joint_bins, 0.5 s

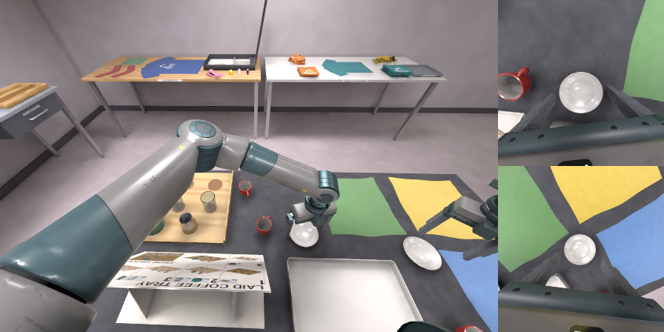R joints 78 103 -96 118 -97 73 -119, 335 -619 113, 0 0 -100, -70 -71 0, 100. L joints 83 -15 -111 87 -96 70 -65, 433 -230 30, 0 0 -100, 18 -98 0, 128. Torso joints 804. Base. Camera 145 -18 681, 69 -3 -72, -5 -100 -1

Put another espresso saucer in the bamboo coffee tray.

128 128 128 128 128 128 128 200 126 128 126 127 126 127 128 255 128 128 128 128
